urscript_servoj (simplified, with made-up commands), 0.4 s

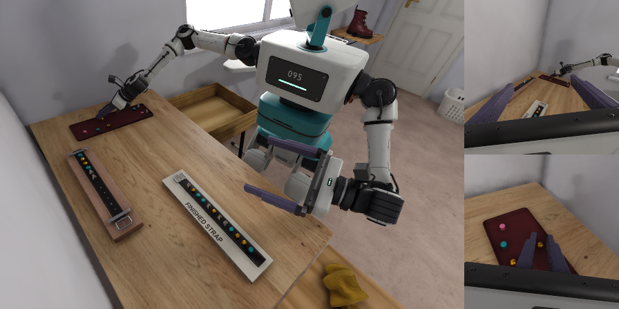R joints 35 88 -65 85 27 -39 -89, 459 -746 38, 50 -61 -62, -77 -64 0, 23. L joints 31 28 -3 102 -72 78 -28, 489 98 303, 16 -98 -7, -93 -17 33, 128. Torso joints 279. Base. Camera 862 252 692, -62 -39 -68, -60 80 8
right: servoj([0.6088, 1.5436, -1.1268, 1.4817, 0.4704, -0.6806, -1.5464])
right: rq_move(209)
left: servoj([0.5495, 0.4904, -0.0519, 1.7798, -1.2594, 1.3535, -0.4921])
left: rq_move(0)
set_torso([0.279])
set_base([0.000, 0.000, 0.0000])

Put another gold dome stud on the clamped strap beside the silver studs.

right: servoj([0.5934, 1.5157, -1.1356, 1.4539, 0.4330, -0.6701, -1.5105])
right: rq_move(255)
set_base([0.000, 0.000, -0.0003])
